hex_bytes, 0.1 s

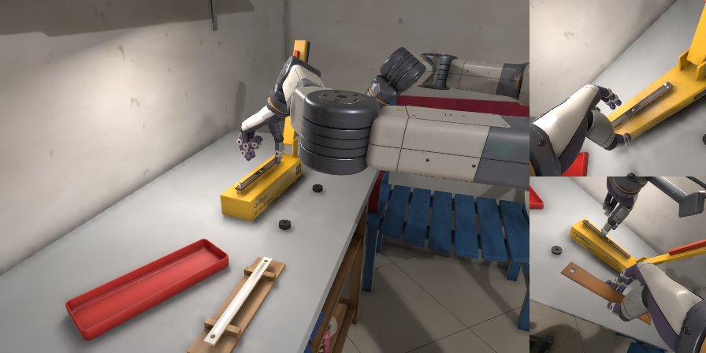R 188 341 883, 0 100 0, -88 0 47, 23, tips 15 26 124, 24 63 125, 6 63 125, -9 40 59, -20 39 54. L -15 347 882, 1 100 0, 86 -1 -52, 59, tips 15 -10 124, 24 -84 125, 6 -84 125, -10 -40 66, -21 -39 60. Base. Camera 475, -1 41 91, 100 3 0

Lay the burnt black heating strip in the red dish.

800800800800800800EAB8008008008008008008008008008008008008008008008447BD8477FD8007D7602800800800800800800800800800800800800800800800800800800
